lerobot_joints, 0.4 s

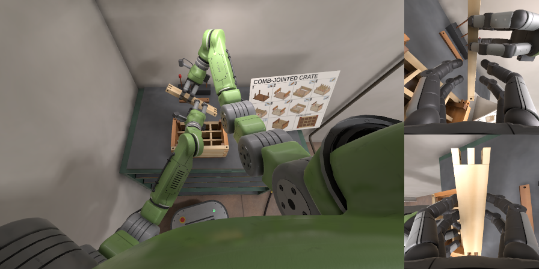R joints 1 44 9 57 147 160 147, 611 -76 216, -17 54 -82, 88 -29 -38, 43, tips 18 -29 146, 18 31 146, -18 30 146, -18 -29 146. L joints -44 -16 32 92 133 56 -9, 543 -111 199, 87 -30 -39, 18 -54 82, 32, tips 18 24 147, 18 -24 146, -18 -24 147, -18 24 147. Torso joints 843. Base. Head -15 62. Camera 96 -17 791, 46 -12 -88, -26 -97 0
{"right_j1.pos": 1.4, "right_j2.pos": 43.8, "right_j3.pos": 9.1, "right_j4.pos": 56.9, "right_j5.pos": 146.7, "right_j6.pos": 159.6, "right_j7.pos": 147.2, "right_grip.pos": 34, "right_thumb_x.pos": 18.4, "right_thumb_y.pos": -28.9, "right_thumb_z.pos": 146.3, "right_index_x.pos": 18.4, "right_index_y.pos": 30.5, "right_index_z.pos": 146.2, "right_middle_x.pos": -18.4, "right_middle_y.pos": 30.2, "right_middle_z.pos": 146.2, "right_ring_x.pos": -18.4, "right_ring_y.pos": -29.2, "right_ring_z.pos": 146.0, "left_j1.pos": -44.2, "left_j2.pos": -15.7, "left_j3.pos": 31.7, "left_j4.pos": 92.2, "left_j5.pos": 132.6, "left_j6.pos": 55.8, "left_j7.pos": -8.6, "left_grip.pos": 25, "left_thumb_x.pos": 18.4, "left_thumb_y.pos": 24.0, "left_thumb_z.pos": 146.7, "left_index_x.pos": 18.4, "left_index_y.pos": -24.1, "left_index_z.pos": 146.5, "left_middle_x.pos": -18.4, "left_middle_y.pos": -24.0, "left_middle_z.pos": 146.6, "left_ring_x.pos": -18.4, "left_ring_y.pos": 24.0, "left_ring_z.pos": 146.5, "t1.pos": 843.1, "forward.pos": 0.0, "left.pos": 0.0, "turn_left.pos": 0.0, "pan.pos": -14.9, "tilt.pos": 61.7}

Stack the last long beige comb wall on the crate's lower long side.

{"right_j1.pos": 1.4, "right_j2.pos": 43.7, "right_j3.pos": 9.3, "right_j4.pos": 56.8, "right_j5.pos": 146.4, "right_j6.pos": 159.8, "right_j7.pos": 146.9, "right_grip.pos": 23, "right_thumb_x.pos": 18.4, "right_thumb_y.pos": -4.2, "right_thumb_z.pos": 137.4, "right_index_x.pos": 18.4, "right_index_y.pos": -5.8, "right_index_z.pos": 131.7, "right_middle_x.pos": -18.4, "right_middle_y.pos": -5.8, "right_middle_z.pos": 131.2, "right_ring_x.pos": -18.4, "right_ring_y.pos": 5.7, "right_ring_z.pos": 131.1, "left_j1.pos": -42.7, "left_j2.pos": -11.9, "left_j3.pos": 30.5, "left_j4.pos": 88.1, "left_j5.pos": 134.3, "left_j6.pos": 53.6, "left_j7.pos": -8.6, "left_grip.pos": 25, "left_thumb_x.pos": 18.4, "left_thumb_y.pos": 23.5, "left_thumb_z.pos": 146.7, "left_index_x.pos": 18.4, "left_index_y.pos": -23.7, "left_index_z.pos": 146.4, "left_middle_x.pos": -18.4, "left_middle_y.pos": -23.6, "left_middle_z.pos": 146.6, "left_ring_x.pos": -18.4, "left_ring_y.pos": 23.6, "left_ring_z.pos": 146.5, "t1.pos": 843.2, "forward.pos": -0.1, "left.pos": 0.0, "turn_left.pos": 0.0, "pan.pos": -15.0, "tilt.pos": 61.6}
